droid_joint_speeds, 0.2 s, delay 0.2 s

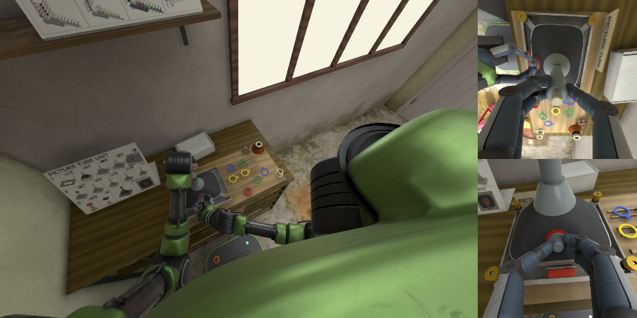R joints -52 -22 106 -19 -21 136, 403 29 917, 82 -1 -57, -1 -100 0, 13, tips 0 -15 145, 12 16 147, -12 15 147. L joints -30 7 118 -16 -87 -159, 485 26 1055, 1 0 -100, 100 -7 1, 17, tips 0 18 145, 12 -16 146, -12 -15 145. Torso joints 739. Base. Camera 89 -31 1730, 47 -23 -85, -43 -90 0

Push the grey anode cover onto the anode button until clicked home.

[0.01, 0.01, -0.02, 0.02, 0.01, -0.02, 1.00, 0.000, 0.000, 0.000, 0.000, 0.000, 0.000, 0.000, 0.000, 0.000, 0.00, 0.01, -0.02, 0.00, 0.00, 0.04, 0.98, 0.000, 0.000, 0.000, 0.000, 0.000, 0.000, 0.000, 0.000, 0.000, -0.001, 0.000, 0.000, 0.00]
